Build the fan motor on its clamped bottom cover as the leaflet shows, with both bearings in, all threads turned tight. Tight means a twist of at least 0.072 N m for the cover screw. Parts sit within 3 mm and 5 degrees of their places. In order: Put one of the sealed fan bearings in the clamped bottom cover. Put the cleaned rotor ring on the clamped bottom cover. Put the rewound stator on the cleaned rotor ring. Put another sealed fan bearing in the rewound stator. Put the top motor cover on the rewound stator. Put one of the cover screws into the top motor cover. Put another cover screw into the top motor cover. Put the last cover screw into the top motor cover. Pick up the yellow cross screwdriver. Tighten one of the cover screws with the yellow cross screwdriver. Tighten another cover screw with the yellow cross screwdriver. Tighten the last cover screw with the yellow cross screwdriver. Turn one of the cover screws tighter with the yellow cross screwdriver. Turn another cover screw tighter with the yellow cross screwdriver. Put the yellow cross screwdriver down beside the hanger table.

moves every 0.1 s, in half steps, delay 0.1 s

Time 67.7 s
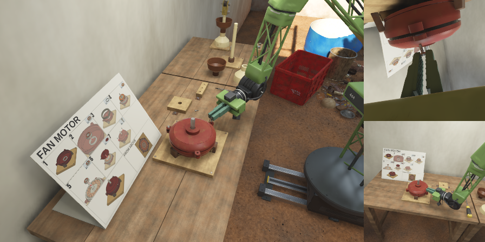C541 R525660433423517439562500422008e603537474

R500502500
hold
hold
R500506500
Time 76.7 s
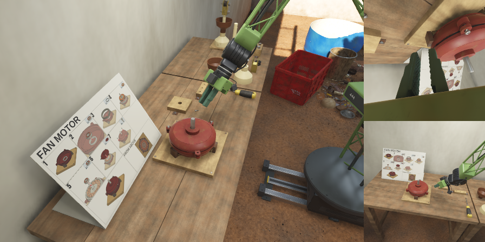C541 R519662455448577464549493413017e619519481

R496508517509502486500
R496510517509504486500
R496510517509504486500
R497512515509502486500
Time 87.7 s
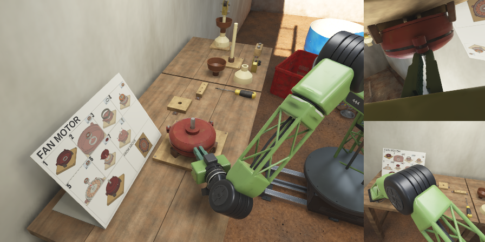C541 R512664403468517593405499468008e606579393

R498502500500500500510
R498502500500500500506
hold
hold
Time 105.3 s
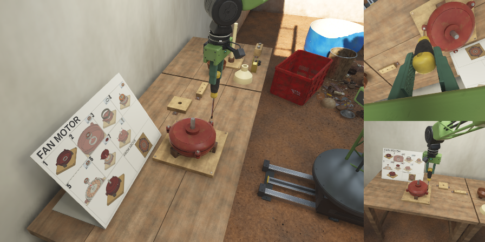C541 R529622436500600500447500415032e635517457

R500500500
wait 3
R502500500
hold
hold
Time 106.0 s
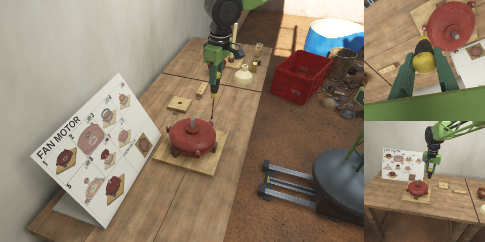C541 R529622436500600500447500415032e635517457

hold
R500510498500496500500
R500518498500492500500
R498522500
R498516500500504500500
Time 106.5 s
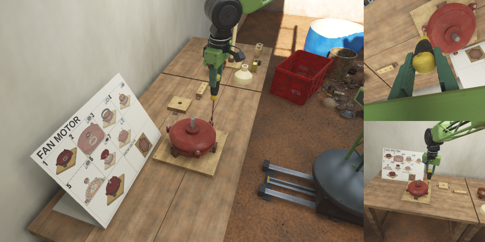C541 R529625436500600500450500413032e635518457

R500508500500534500500
R500508500500564500500
R500506500500578500500
R500506500500582500500
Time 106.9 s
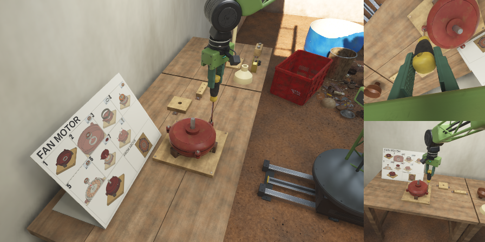C541 R529626436499600500421500439032e634518457

R500506500500584500500
R500506500500584500500
R500506500500582500500
R500506500500582500500
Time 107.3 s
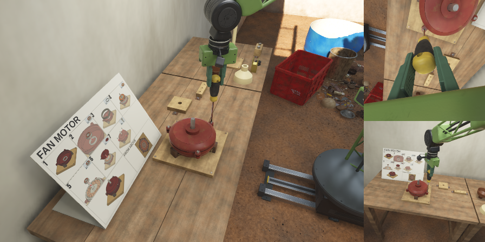C541 R529626436500600501401500488032e634518457

R500506500500584500500
R500506500500584500500
R500506500500582500500
R500506500500582500500
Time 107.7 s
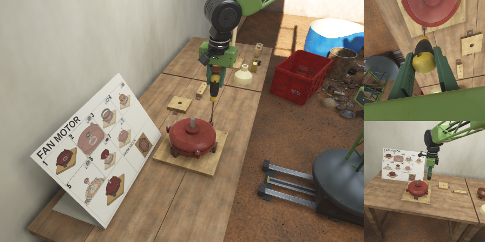C541 R529626436500600501412499547032e634519457

R500506500500584500500
R500506500500584500500
R498506500500582500500
R498506500500582500500
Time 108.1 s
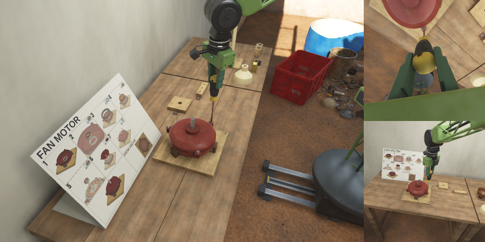C541 R529626436500600501454499589032e634519457

R500506500500582500500
R500506500500584500500
R500506500500584500500
R500506500500582500500
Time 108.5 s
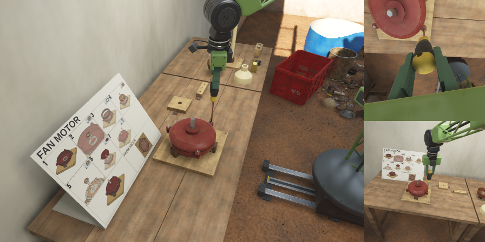C541 R529626436501600500521500598032e634519457

R500506500500582500500
R500506500500584500500
R500506500500584500500
R500506500500582500500
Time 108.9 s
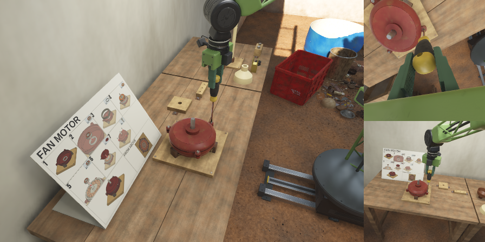C541 R529626436500600500568500573032e634519457

R498506500500582500500
R498506500500584500500
R500506500500584500500
R500506500500582500500
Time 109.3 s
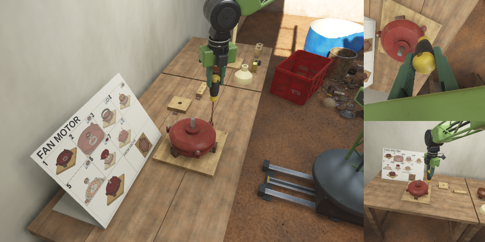C541 R529626436501600500598500521032e634519457

R500506500500582500500
R500506500500584500500
R500506500500584500500
R498506500500582500500
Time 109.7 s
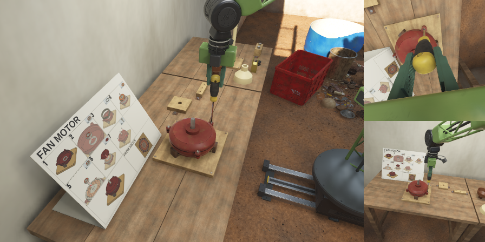C541 R529626436500600499592500462032e634519457

R498506500500582498500
R500506500500584500500
R500506500500580500500
R500506500500552500500
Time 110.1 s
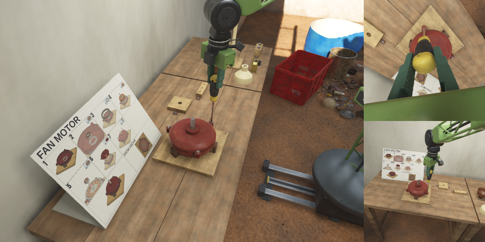C541 R529626436500600499548500412032e634519457

hold
R500504500500504500500
hold
hold
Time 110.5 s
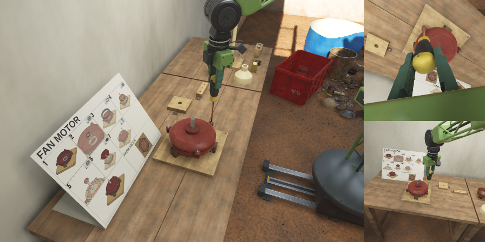C541 R529626436500600499540500408032e634519457

R500500500
R500494500500498500500
R500492500500470500500
R500494500500438500500
R500498500500422500500
R500500500500418500500
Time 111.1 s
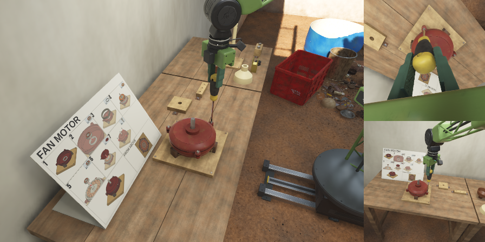C541 R529625436500600499560500420032e634518457

R500500500500418500500
R500500500500418500500
R500500500500418500500
R500498500500418500500
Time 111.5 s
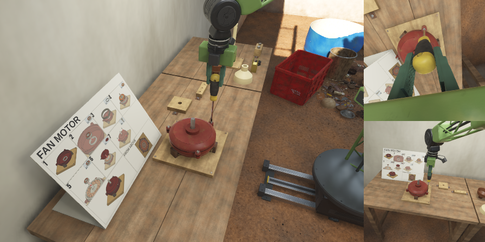C541 R529625436500600500597500476032e634518457

R500500500500418500500
R500500500500418500500
R500500500500418500500
R500500500500418500500
